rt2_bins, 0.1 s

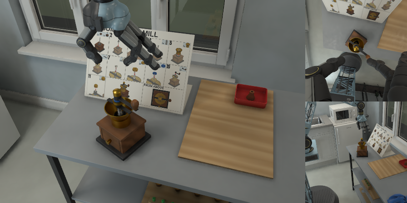R 697 2 333, 0 0 -100, 19 -98 0, 61, tips 0 -43 167, 30 124 157, 0 41 169, -30 125 157. Base. Camera 107 -351 769, 70 28 -66, 35 -94 -3

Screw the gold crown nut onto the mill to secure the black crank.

1 128 128 128 128 128 128 154 128 128 128 128 128 128 128 128 128 128 128 128 128 128 128
